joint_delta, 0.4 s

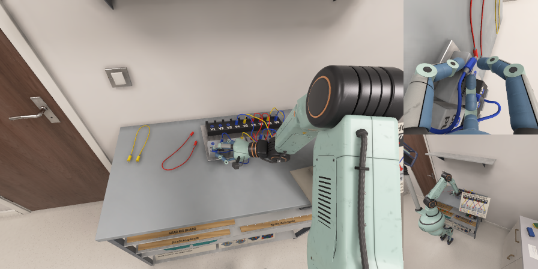R joints 14 38 116 95 61 -123, 506 85 919, 43 77 -47, 70 5 72, 24, tips 0 -20 147, 17 10 146, -18 11 147. Torso joints 274. Base. Camera 51 202 1523, 67 -7 -74, -10 -99 0

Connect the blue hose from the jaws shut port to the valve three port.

R533597414432664433499i501500500m500498500 B500500500
